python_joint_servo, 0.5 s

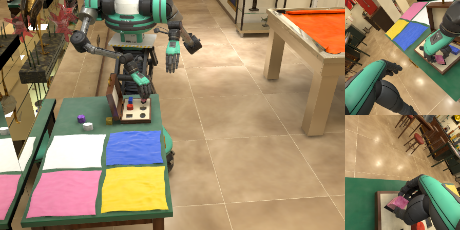R joints 62 7 -82 80 50 -51 6, 457 166 864, 8 -3 -100, 41 91 1, 23, tips 15 28 124, 22 66 126, 4 67 125, -12 62 122, -27 63 109. L joints -7 35 19 144 37 -96 17, 363 300 1006, 0 0 -100, -100 0 0, 96, tips 15 12 123, 21 -106 124, 4 -106 125, -13 -107 122, -28 -104 102. Torso joints 315. Base. Camera 2133 555 1806, -84 -11 -53, -13 99 0
right.servo_j([1.083, 0.130, -1.430, 1.389, 0.877, -0.885, 0.109])
right.gripper.move(0.023)
right.move_thumb(0.015, 0.028, 0.124)
right.move_index(0.022, 0.066, 0.126)
right.move_middle(0.004, 0.067, 0.125)
right.move_ring(-0.012, 0.062, 0.122)
right.move_little(-0.027, 0.063, 0.109)
left.servo_j([-0.130, 0.604, 0.335, 2.505, 0.653, -1.675, 0.302])
left.gripper.move(0.096)
left.move_thumb(0.015, 0.012, 0.123)
left.move_index(0.021, -0.106, 0.124)
left.move_middle(0.004, -0.106, 0.125)
left.move_ring(-0.013, -0.107, 0.122)
left.move_little(-0.028, -0.104, 0.102)
torso.move(0.315)
base.move(0.000, 0.000, 0.000)

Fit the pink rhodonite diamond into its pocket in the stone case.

right.servo_j([1.076, 0.136, -1.430, 1.390, 0.872, -0.877, 0.109])
right.gripper.move(0.009)
right.move_thumb(0.016, 0.044, 0.119)
right.move_index(0.021, 0.055, 0.123)
right.move_middle(0.004, 0.062, 0.123)
right.move_ring(-0.012, 0.061, 0.121)
right.move_little(-0.028, 0.063, 0.109)
